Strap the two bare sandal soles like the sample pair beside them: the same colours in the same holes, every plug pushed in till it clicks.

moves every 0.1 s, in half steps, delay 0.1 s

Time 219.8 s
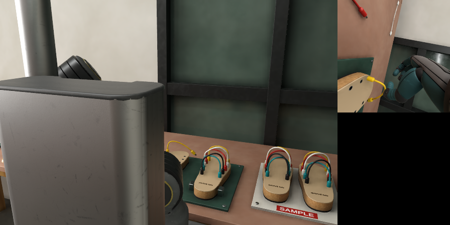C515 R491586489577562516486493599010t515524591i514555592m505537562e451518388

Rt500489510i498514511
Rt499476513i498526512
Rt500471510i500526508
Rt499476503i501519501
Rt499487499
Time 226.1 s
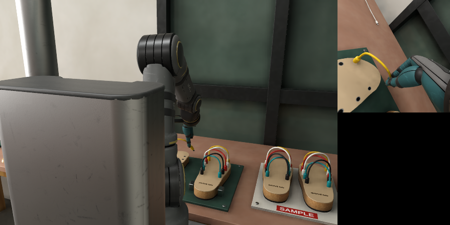C515 R516590489500600503512497599000t514535606i514545606m505537560e495505396

R491496477509524556500
R491500477509524553500m500500497
R490502480508522548500
R492506486507516537500m500500497
R494510492505510524500
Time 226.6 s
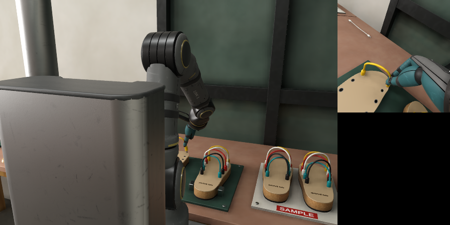C515 R513589484466593512528499596000t514536605i514545606m505537557e497504393

Rm500500498
Rm500500498
R500502500498500501500
Rm500501498
hold
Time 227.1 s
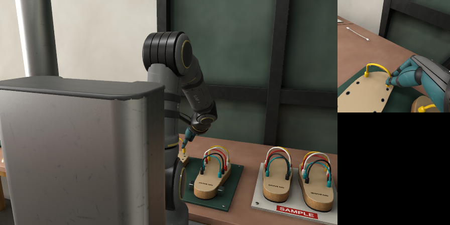C515 R512590483457589515533500594000t514536605i514545606m505537554e497505394

hold
R503502498
R506506495
R506510495
R505512496
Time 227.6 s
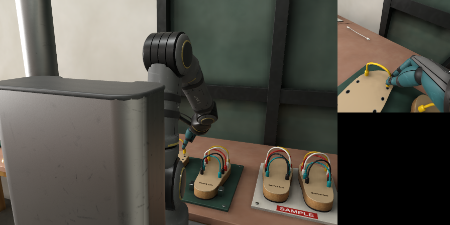C515 R512591483457589514533500595000t514536605i514545606m505538552e498505394

R502514499
R500514500
hold
hold
Rt501522491i504477490m500500501
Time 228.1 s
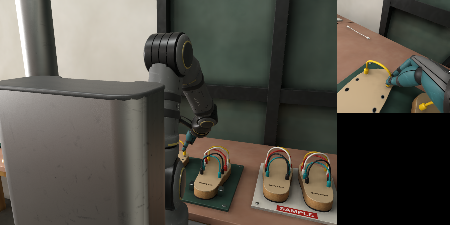C515 R512593483457589515533500594000t514536605i514545606m505538552e498505395

Rt500516494i503482493
Rt500513496i503486495m500499502
Rt500514495i502485494m500499503
R502510499t499516494i501483493
R502510499t497518494i498482493
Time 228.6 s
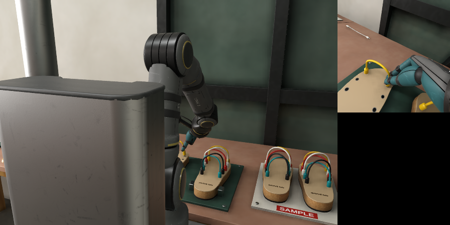C515 R512593483457589515533500594000t518535606i520544606m505537555e498505395

R500514497t497519493i497482492
R502520499t499515495i501485494
R500524500t499512496i501490496m500500501
R499526498t500512496m500500502
R499526498
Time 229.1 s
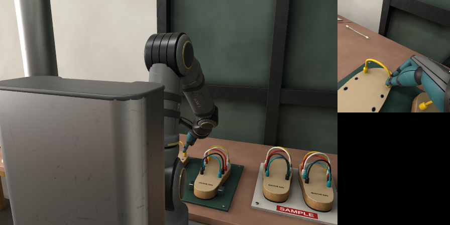C515 R513594483457589516533499594000t513535606i514543606m505537556e498505396

hold
hold
Rt500514495i503487495
Rt500515495i503486495
Rt499516494i502485494m500500499
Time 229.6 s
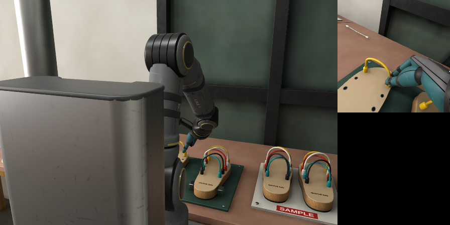C515 R513594482457589516533499594000t517536606i518543606m505537558e499505396

R497512502t496513496i496489496
R497504502t496514495i495489495
Rt499515495i501486494
R501510502t500517494i502485494
R501516502t501519493i503484493
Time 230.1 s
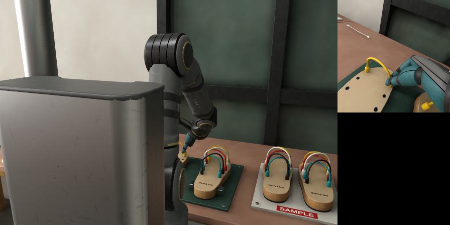C515 R512595483457589515532500595000t514535606i514542605m505537557e498505396

R503522500t501521492i503483492
R503522500t501522492i503482492
Rt501523491i503481491
R503520500t501524490i503480490m500500499
Rt501526490i503480490
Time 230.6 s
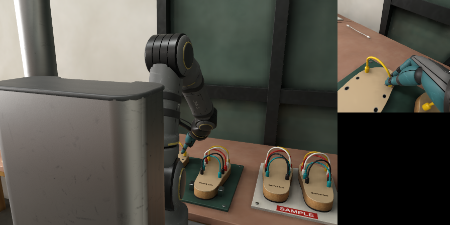C515 R512595483457589515532500595000t515534606i515541605m505537557e499506397

Rt501527489i504479489
Rt501528488i504478488m500500499
R502508499t501529488
R503498498t502530487i505477487m500500499
R503490500t502531486i505476486m500500499
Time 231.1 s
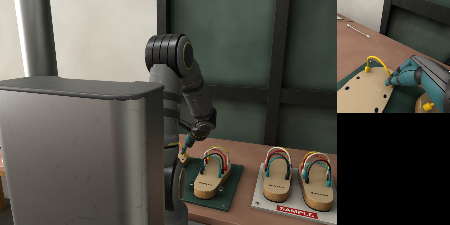C515 R512595483457589515532500595000t514534606i514541605m505537555e498506397

R503484500t502532485i505474485
R503484500t503533485m500500499
Rt503533484i506473483
Rt504534483i506471482m500500499
Rt504535483
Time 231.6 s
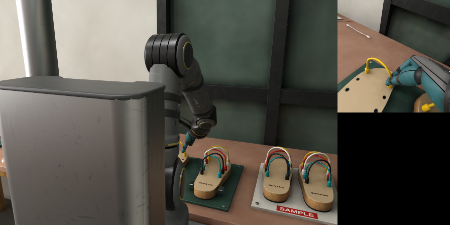C515 R512594483457589514533501595000t513535606i514542605m505537554e498505396

Rt504535482i506470481m500501499
R502490499
R500484500m500500499
R498480501
Ri506470481
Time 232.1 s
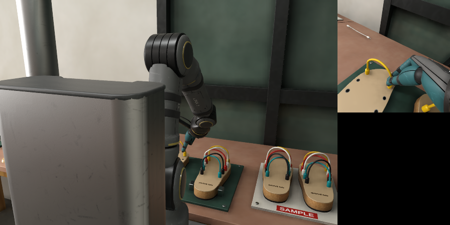C515 R511593484457589514533501595000t511536605i515542605m505538553e498505395

Rt505532485i505473484
R502506499t504524491i504480490m500500499
R505510496t503519493i503484493
R509512496
R511510494t503520493
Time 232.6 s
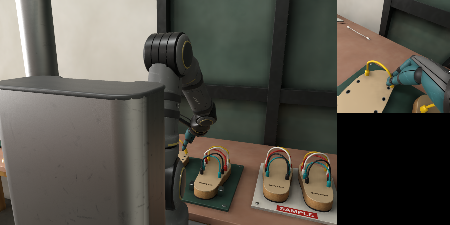C515 R512592483457589515533500595000t511535606i514542605m505538553e498505395

Rt503520493
hold
hold
hold
hold
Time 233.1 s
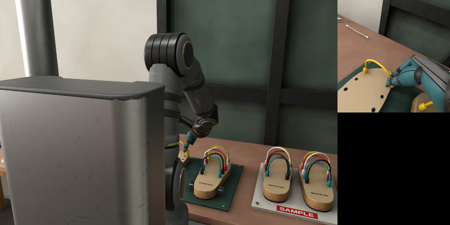C515 R513593483457589515533500594000t511535606i514542605m505538552e498505395

hold
R503494500
R503488500
R503484500
R500484500
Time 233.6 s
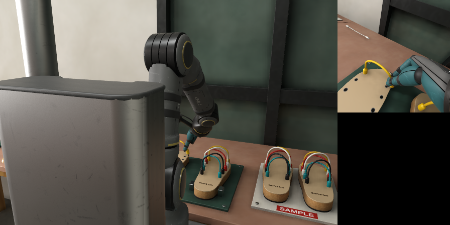C515 R513592483457589514533500595000t511535606i514542605m505538552e498505394

R500488500
hold
hold
hold
R503492500
R503486500
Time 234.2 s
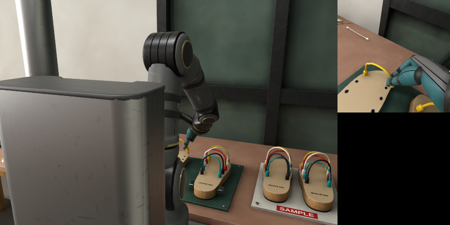C515 R513590483457589514533500595000t511535606i514542605m505538552e498505393

R502480503498498491500
R502484506497494482500
R504490509494490472500
R506500511492488466500
R507506512492486462500
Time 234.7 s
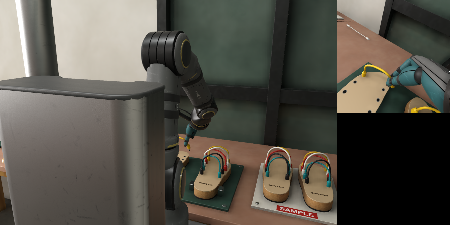C515 R514587484467594511529499596000t511535606i514542605m505538552e497504392

R505508514492484459500
R505508514491484457500
R505508514491486457500
R507510512492486459500
R507510512492486459500
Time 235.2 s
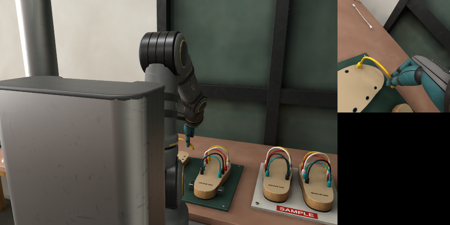C515 R516589486497600503518498598000t511535606i514542605m505538552e495505394

R507512512492484459500
R507514512492486459500
R506520511493488468500
R503526508495492476500t503519493i503485493
R502528503498496487500t502512496i501492496m500500502
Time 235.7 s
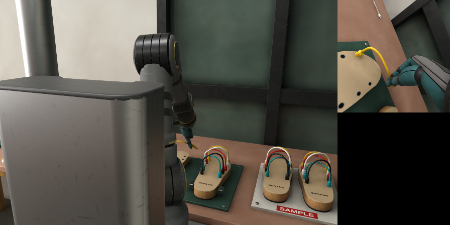C515 R517593489525597499507500600000t511535606i514542605m505538552e490506399

R503524500t502497499i500505500m500499506
R503516500t502487499i499514500m500500506
R503508500t502485499i498516501m500499507
Rt501488499
Rt500495499m500499503
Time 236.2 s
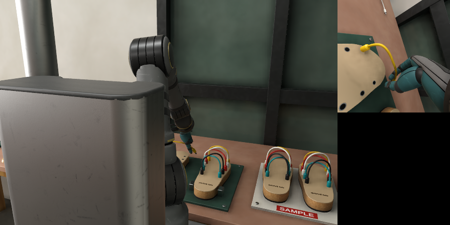C515 R518597489529596498506500600008t513525605i513554605m505537560e489507401

R502500499t500498500i500503500m500500502
hold
R504494499
R507484500
R514470499
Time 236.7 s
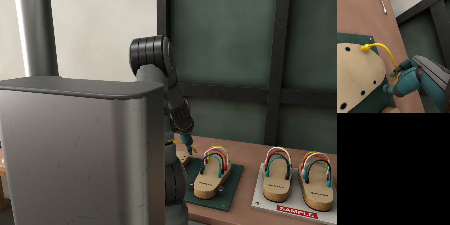C515 R518596489529596498506500600014t513521604i513558605m505537563e489506401

R519458499
R519458499i500500499
R514466499
R510480500i500499500
hold
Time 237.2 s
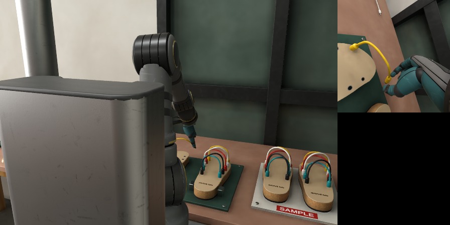C515 R521589489529596498506500600014t513521605i513558605m505537563e491505397

R503496500
hold
hold
hold
hold
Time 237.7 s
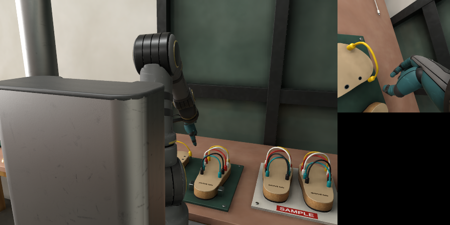C515 R521588489529596498506500600014t513521605i513558605m505537563e492505396

hold
hold
hold
R502498499501502504500t500504500i500496500
R502498499500504510500t500507499i500494499m500500499
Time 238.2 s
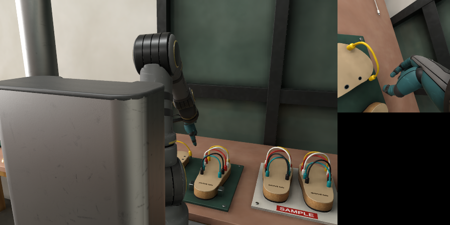C515 R521588489529596498506500600013t513521605i513557605m505537563e492505396

R502494499500508517500t500502500i500498500m499500500
R502492499501510522500t500506499i500494499m500500499
R503492498502512526500t501515495i502485495m500500498
R503492498503514528500t500504499i500496499m501500500
R503492498501514529500t499495501i499505501m500500501
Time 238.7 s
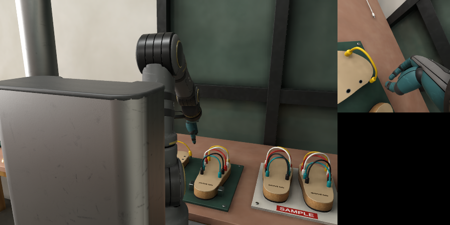C515 R521587488515599497513501599000t513533602i514545603m505537561e493505396

R503492498501514529500t499491503
R503496498503514528500
R505500496502514526500
R503514498503510520500
R502526499501506514500
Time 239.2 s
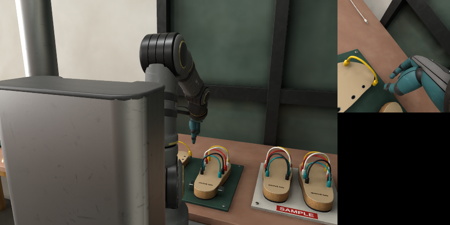C515 R521586488494600498523503597007t512525605i513553605m505537562e495505396

R502530499500504507500
R502526499
R502516499
hold
hold
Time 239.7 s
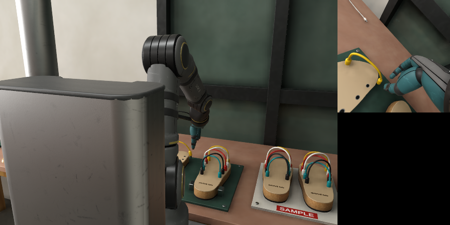C515 R521591487489599499525504597008t512525605i513553605m505537562e496506399

hold
R497508502500498500500
R491516504
R486520505502498499500
R484520505502498499500t500505500i500499501
R484514505t500507500i500497501
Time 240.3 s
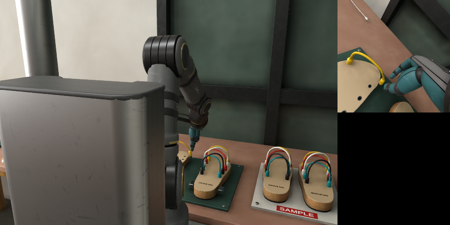C515 R519594488490599499524503597007t512525605i513553605m505537562e496506400

R485510503i500496500
Rt500507500i501494500
R496502501t500506500i501494500
Rt501506500i501494500
Rt500508499i501493499
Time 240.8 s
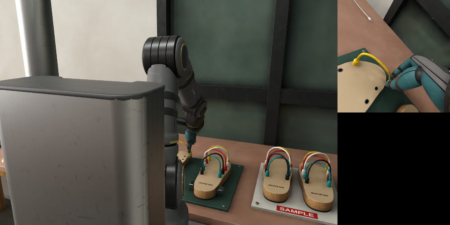C515 R517596489490599499523503597000t512533605i513548606m505537562e496507401

Ri501492498
Ri500494498
Rt501516495i502485495m500500499
R501496502t502525491i504477490m500500497
R502484499500500503500
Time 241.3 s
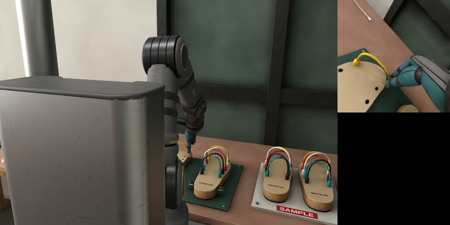C515 R517596489490599499523503597000t513535606i514545606m505537562e496507401

R499470496502502506500t501516494i503485494m500500497
R496462488506506518500m500500497
R490466480513508531500i503484494
R487478475516512543500m500500497
R483490473518514549500
